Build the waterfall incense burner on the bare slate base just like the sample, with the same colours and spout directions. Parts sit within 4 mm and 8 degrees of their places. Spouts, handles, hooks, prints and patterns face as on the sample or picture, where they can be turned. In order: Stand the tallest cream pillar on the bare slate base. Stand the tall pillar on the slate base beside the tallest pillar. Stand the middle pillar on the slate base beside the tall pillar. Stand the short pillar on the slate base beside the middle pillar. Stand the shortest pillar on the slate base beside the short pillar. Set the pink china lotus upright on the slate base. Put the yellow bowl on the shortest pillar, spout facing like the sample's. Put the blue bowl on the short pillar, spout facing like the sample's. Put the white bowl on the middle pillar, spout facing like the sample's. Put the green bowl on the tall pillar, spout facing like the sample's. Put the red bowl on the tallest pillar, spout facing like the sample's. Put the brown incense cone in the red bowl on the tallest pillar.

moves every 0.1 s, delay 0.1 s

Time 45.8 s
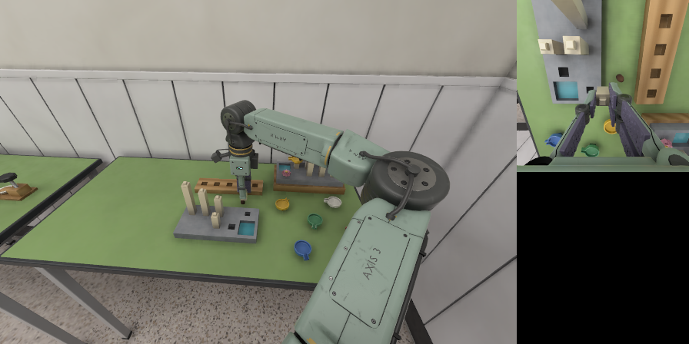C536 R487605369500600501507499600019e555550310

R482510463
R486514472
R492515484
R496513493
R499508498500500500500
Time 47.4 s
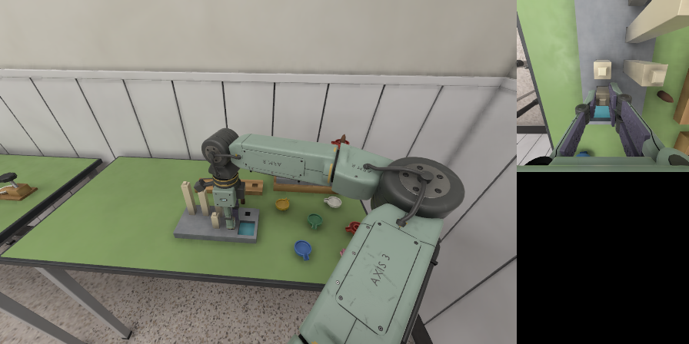C536 R479615351500600500508500600019e558551308

R500505500
R500505500
R500503500
hold
hold
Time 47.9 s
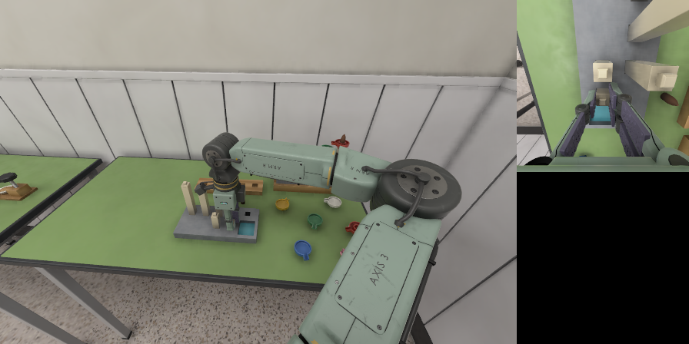C536 R479618351500600500508500600019e558552308

R500500500500500500512
hold
hold
hold
hold
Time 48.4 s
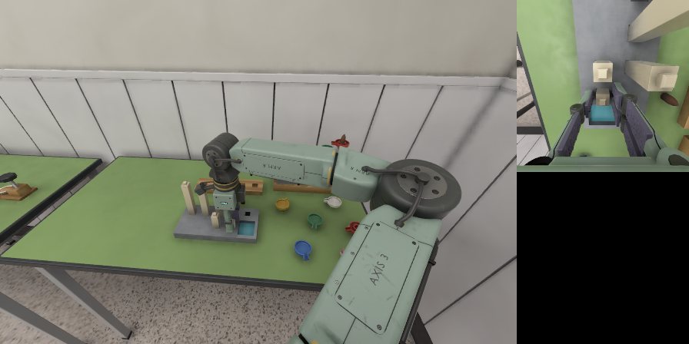C536 R479618351500600500508500600031e558552308

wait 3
R500493500
R501484500
R506473498
R514467496
R530472492
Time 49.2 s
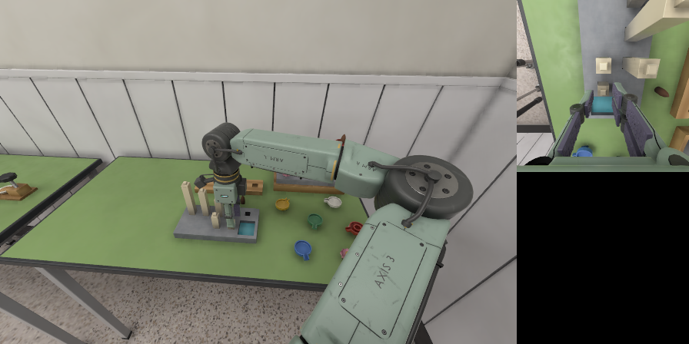C536 R480610351500600500508500600031e559549306

R544481488500500500516
R553491484499499500500
R555498484499498500500
R555503484500497500500
R556506484
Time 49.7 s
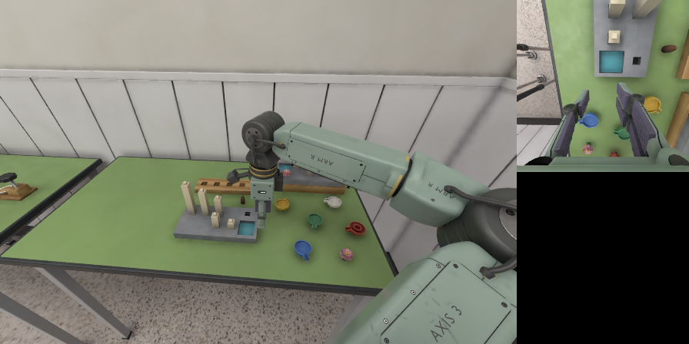C536 R505603344499600500506500600047e573549288

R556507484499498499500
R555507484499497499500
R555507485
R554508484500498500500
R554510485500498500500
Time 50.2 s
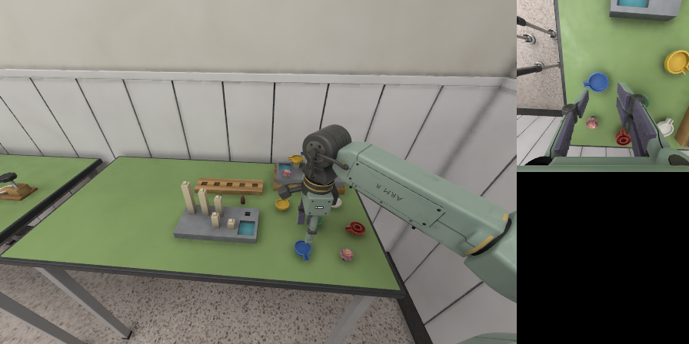C536 R535606336499600500502500600047e584557263

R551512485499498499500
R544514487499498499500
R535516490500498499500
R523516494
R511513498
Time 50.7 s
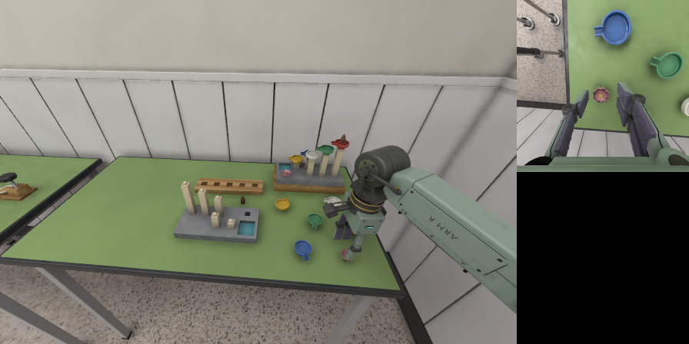C536 R558613329500600500498500600047e588566245

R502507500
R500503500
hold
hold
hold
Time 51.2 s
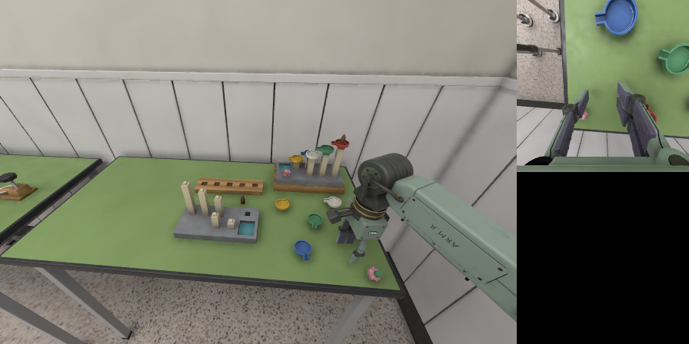C536 R560616328500600500498500600047e588568243

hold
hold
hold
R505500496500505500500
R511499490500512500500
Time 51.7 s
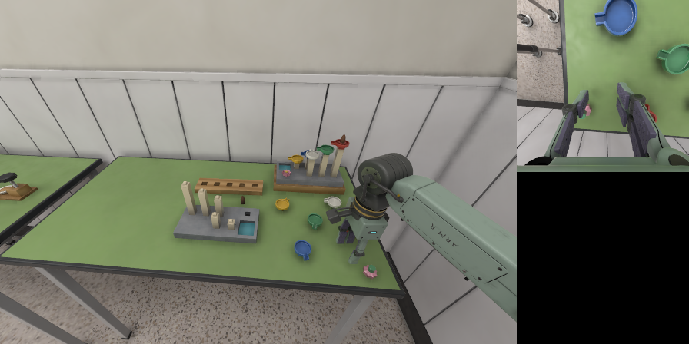C536 R560616328500600500499500600047e588568243

R518499484500520500500
R522499481500525500500
R520499483500523500500
R515499487500517500500
R507500494500509500500
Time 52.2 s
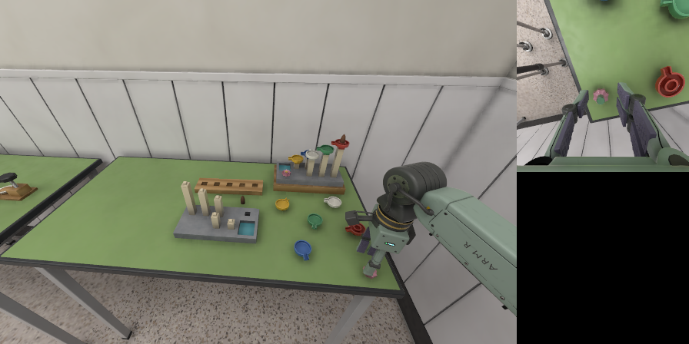C536 R568616321500600500532500595047e587567233

R502500498
hold
hold
R501504500
R501509500
R501513500
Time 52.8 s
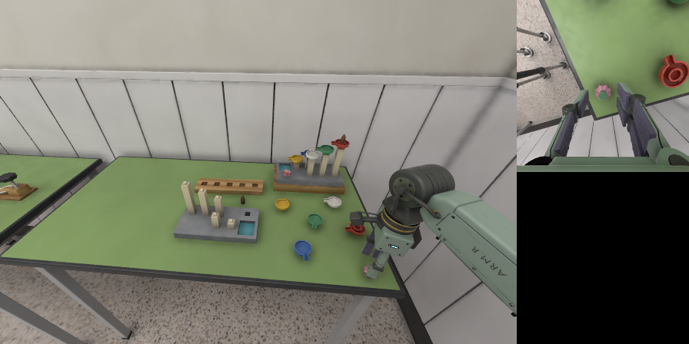C536 R570616319500600500539500592047e587567231

R500514500
R500514500
R500512500
R500509499
R500505500
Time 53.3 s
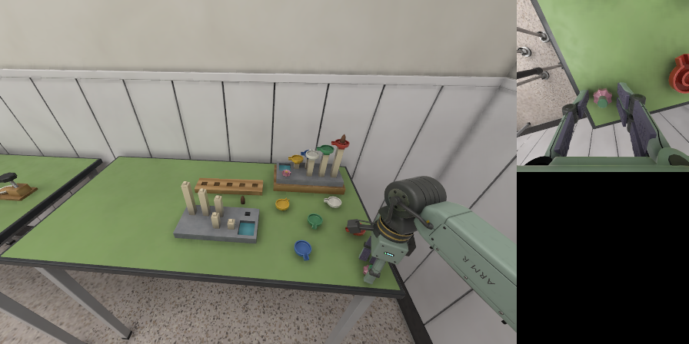C536 R571623319500600500539500592047e587570230

R500502500
hold
hold
R500500500499500500476
hold
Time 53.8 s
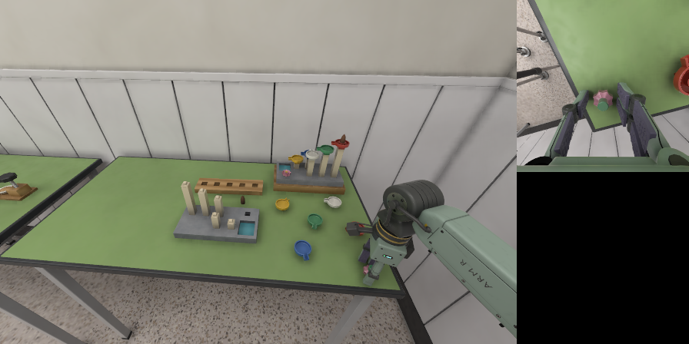C536 R571625319500600500539500592047e587571230

hold
hold
hold
hold
hold
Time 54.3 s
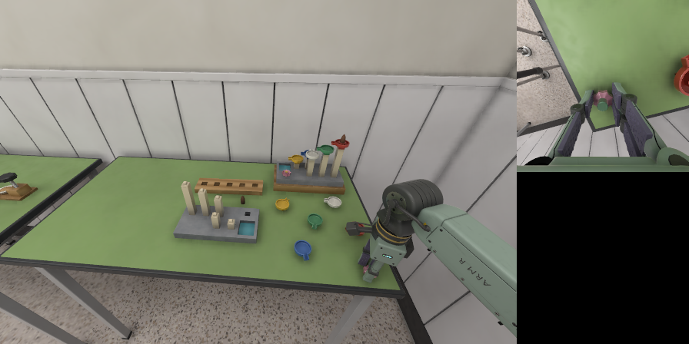C536 R571625319500600499539501592030e587571231

R500500500500500500493
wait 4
R500495501
R500491501
R499490502502500503500
R499491503503500506500
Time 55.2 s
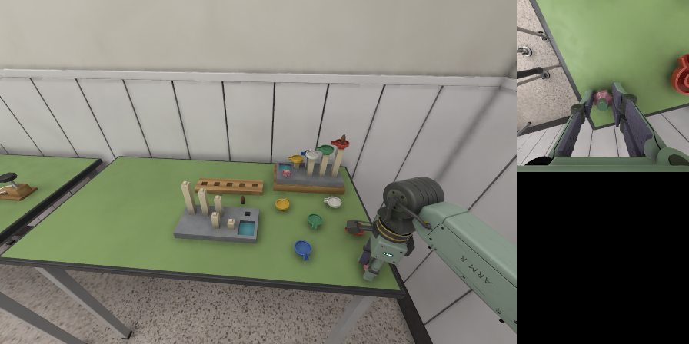C536 R571623319500600499539500592029e587570231

R500493504505500512500
R501494505507500517500
R501496505510500523500
R501497505512500527500
R502499505513500530500
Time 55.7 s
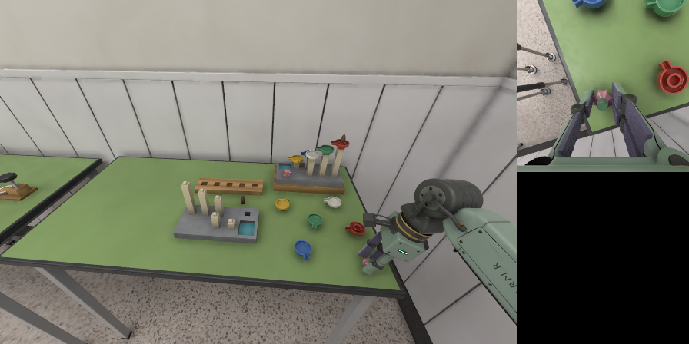C536 R571619321475596510539500592029e587578227

R502500506514500532500
R501501506514500533500
R501502505514500533500
R501503505513500530500
R501504505512500528500
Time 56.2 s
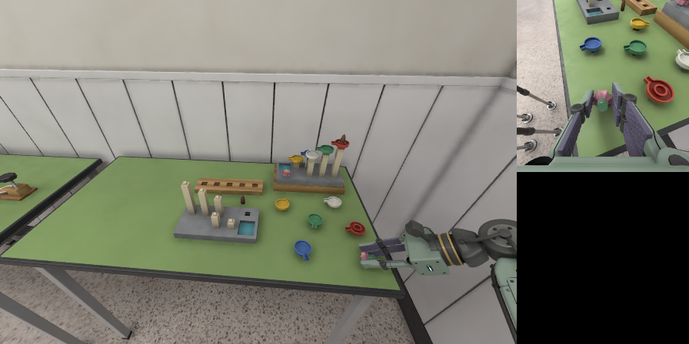C536 R571619324427562531539500592029e582604225

R500504504510500524500
R500503503509500520500
R501502502506500514500
R500502501504500509500
hold
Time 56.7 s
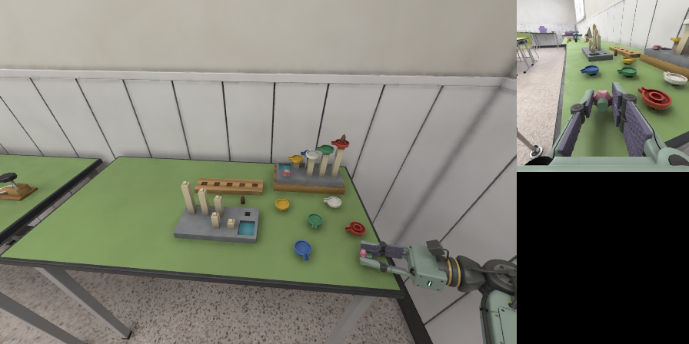C536 R572621326410521538539500592029e576621229

hold
hold
R500501500
R500503500
R500504500
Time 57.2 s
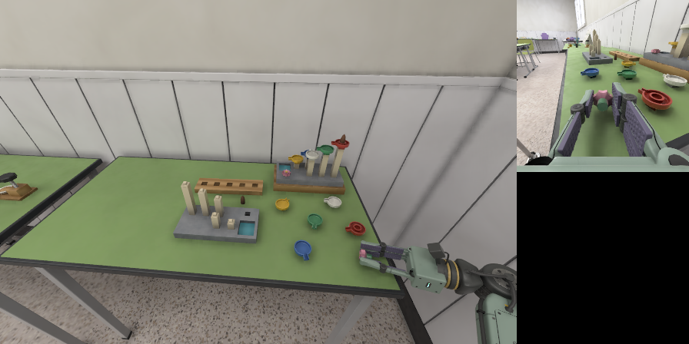C536 R572621326409518539539500592029e576623229

R500505500
R500504500
R500503500
R500502500
hold
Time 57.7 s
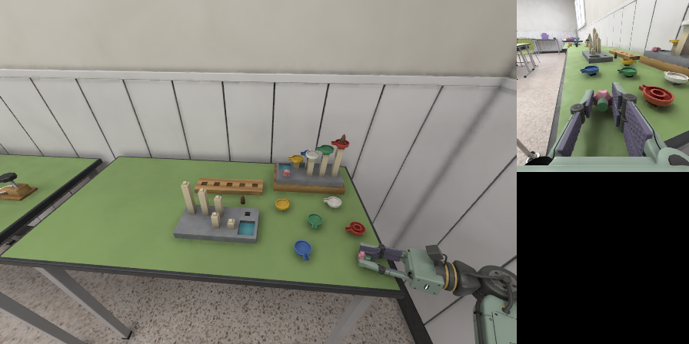C536 R572623326409518538539500592029e575624230

hold
R500501500500500500518
hold
hold
hold
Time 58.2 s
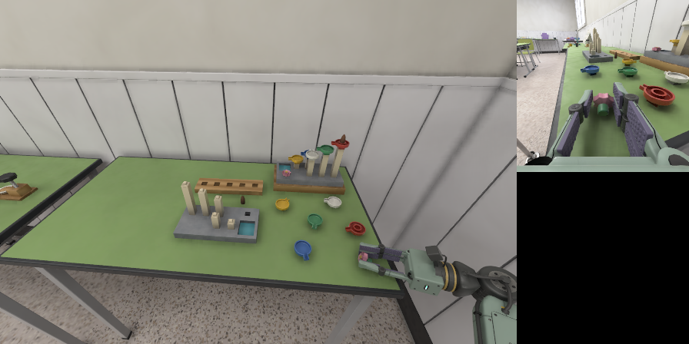C536 R572623326409517538539500592037e575624230

hold
hold
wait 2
R500499501498500498500
R500497501497500495500e506488497
R500496501496500490500
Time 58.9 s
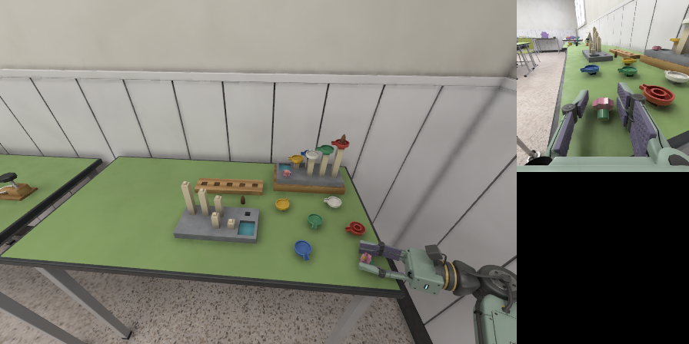C536 R572623326410520538539500592047e575623230

R500495500494500485500
R499494500491500480500
R499495500490500477500
R498496500488500473500
R498496501487500470500
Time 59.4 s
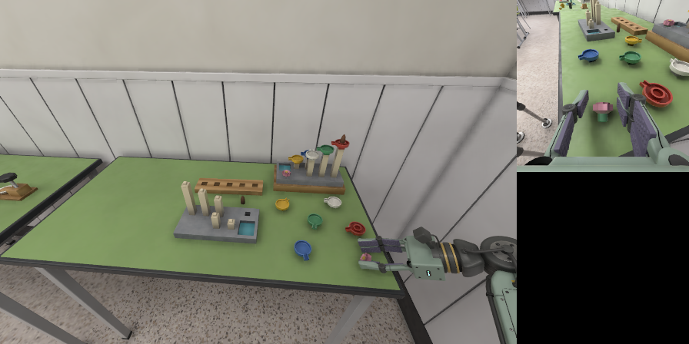C536 R571621326422554532539500592047e581610227

R497497501486500467500
R497499502486499465500
R497500502485499465500
R497501501485500466500
R497502501486500466500
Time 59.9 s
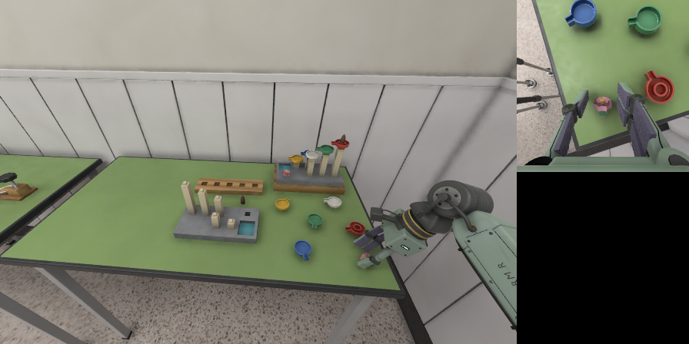C536 R570620327470595512538501592047e587583230

R498503501487500468500
R498503501488499471500
R498503501489499474500
R499502500491500478500
R499502500493500483500
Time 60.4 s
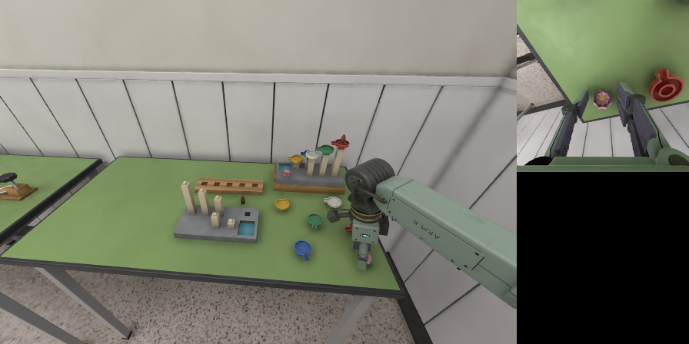C536 R569622328524597490538500593047e587559248

R499501501495500488500
R500501501497500493500
R500500500499500497500
hold
hold
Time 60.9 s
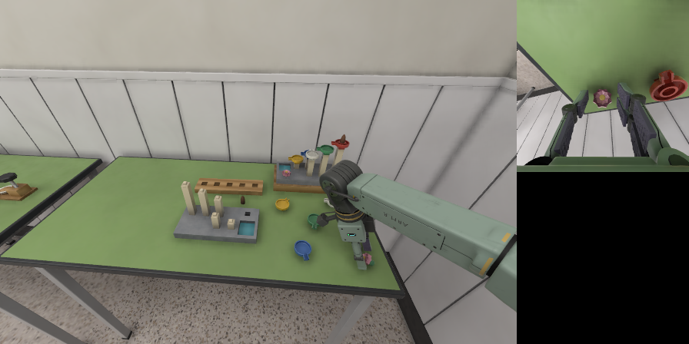C536 R569622328539591484538500592047e584553257

hold
R502502499
R503504498499499500500
R502504498
hold
R500501500
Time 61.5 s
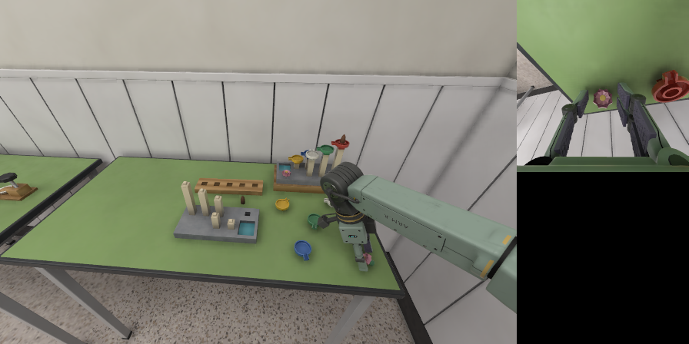C536 R569623327539590484537501593047e584553257

R500501500500500500475
hold
hold
hold
hold
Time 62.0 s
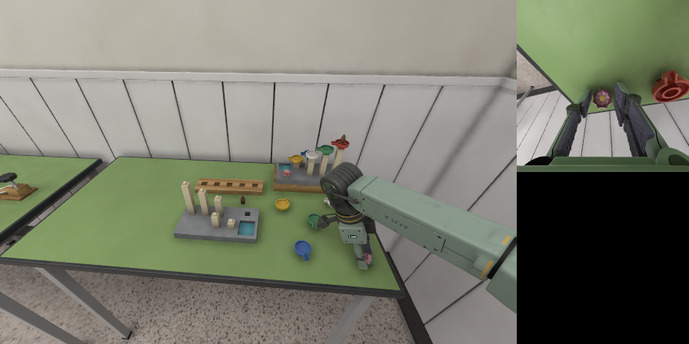C536 R569623327540590484537500593034e585553257

hold
hold
hold
hold
hold
R500494499
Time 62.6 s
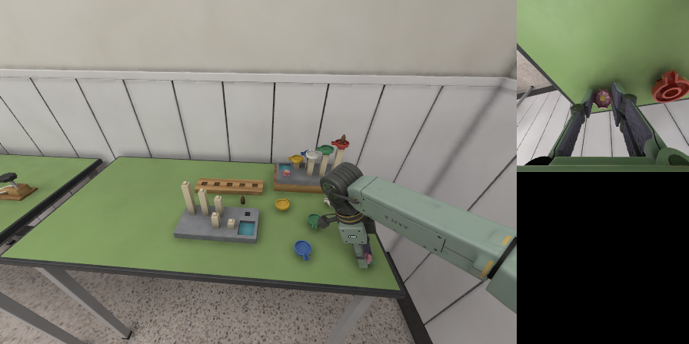C536 R569623327540590484537500593029e585553257

R499484500500501501500
R493470504501501503500
R484461508503500505500
R470463514505500510500
R459472519507501515500
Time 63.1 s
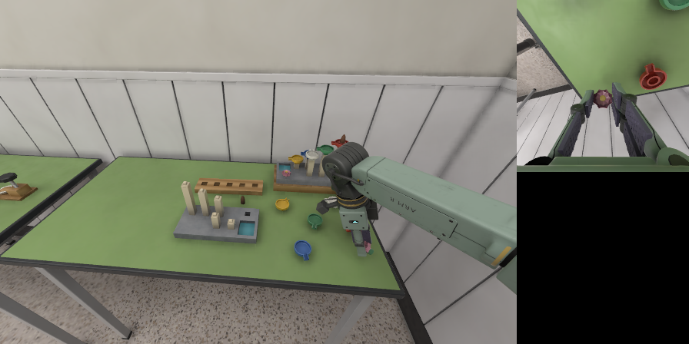C536 R564610330534593487538499593029e583549256

R451484524509502519500
R448493525510502520500
R447498526510502520500
R446500526510501521500
R445501526510501521500
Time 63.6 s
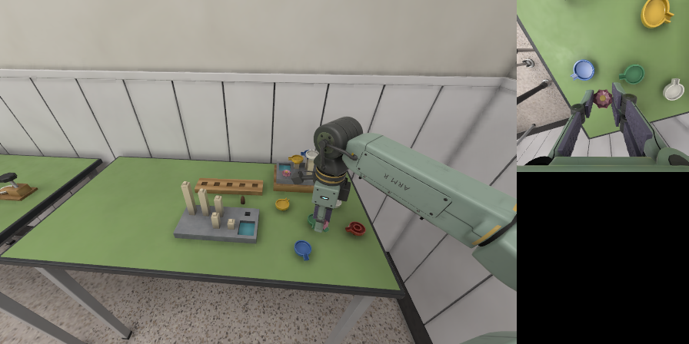C536 R538603342501600502541498591029e584553263

R445501526510502522500
R445501526509502522500
R444501527510501522500
R445503526510501521500
R448507525509502520500
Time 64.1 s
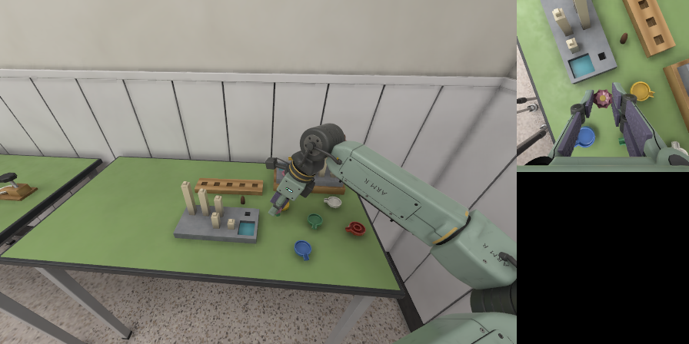C536 R509603355464592518543499590029e584568273

R456512521508501518500
R465517516506501514500
R480518509504501508500
R491515503
R498509500
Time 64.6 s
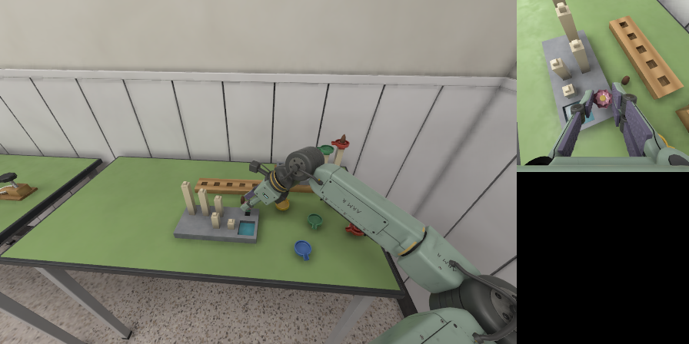C536 R492610363445578528545500589029e582584279

hold
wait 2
R500501501
R500503501500500501500
R499505501
R500506500
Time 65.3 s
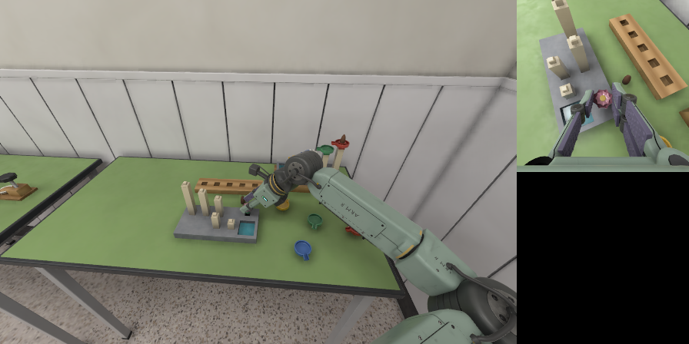C536 R491612364444578528545500589029e582586279

R500505500
R500504500
R500505500
R500505500
R500505500
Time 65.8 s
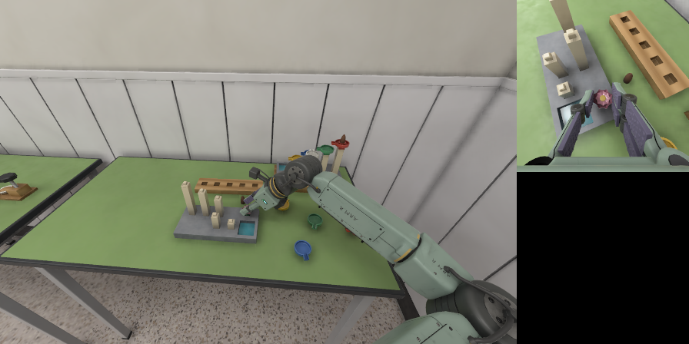C536 R491615364444578528545500589029e582587279

R500505500
R500504500
hold
hold
R500502500499499500513
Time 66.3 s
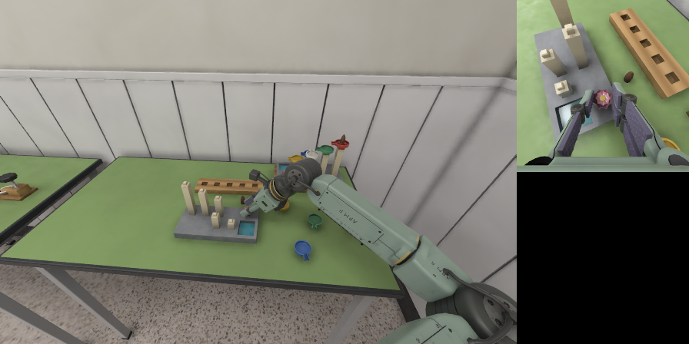C536 R491617364444578529545500589029e582588278

hold
R500502500499500500500
hold
R500501501
hold
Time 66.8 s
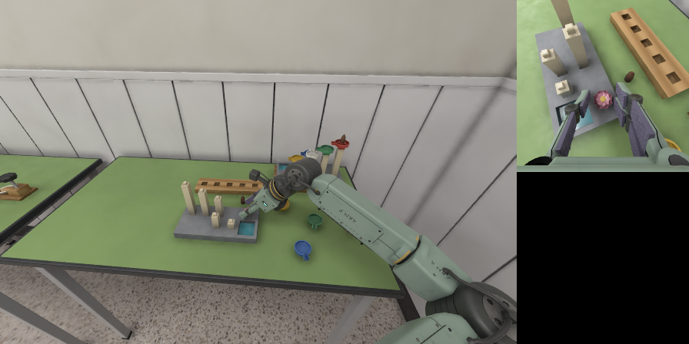C536 R491617364444578528545500589042e582588278

hold
hold
R500495500
R500488500
R502480501
R504476502500499500520
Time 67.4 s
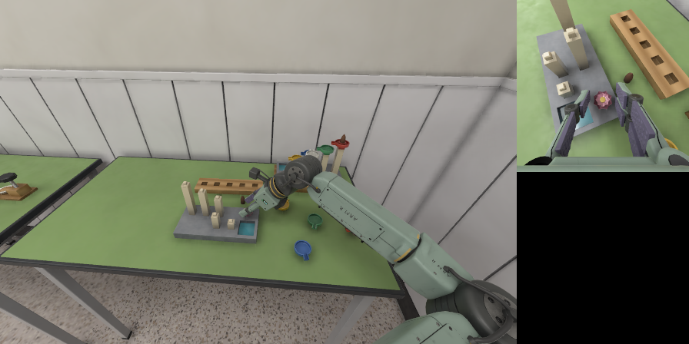C536 R491614364444578528545501589042e582587279

R511479506501496496500
R518483509502492492500
R524489511503486486500
R526495511504481481500
R526499511504478479500
